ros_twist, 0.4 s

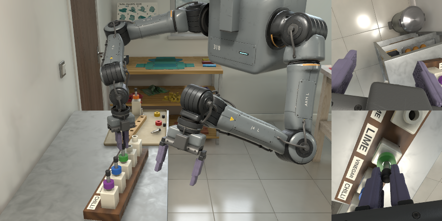R 432 -210 1032, 0 0 -100, -100 9 0, 16. L 490 220 1142, 33 1 -94, 50 -85 17, 94. Camera 967 874 1640, -52 -77 -36, -82 57 -1

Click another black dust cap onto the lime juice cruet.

right_twist: {linear: {x: -0.005, y: -0.001, z: -0.039}, angular: {x: 0.00, y: 0.00, z: 0.00}}
right_gripper: {position: 0.000}
left_twist: {linear: {x: 0.000, y: 0.000, z: 0.000}, angular: {x: 0.00, y: 0.00, z: 0.00}}
left_gripper: {position: 0.094}
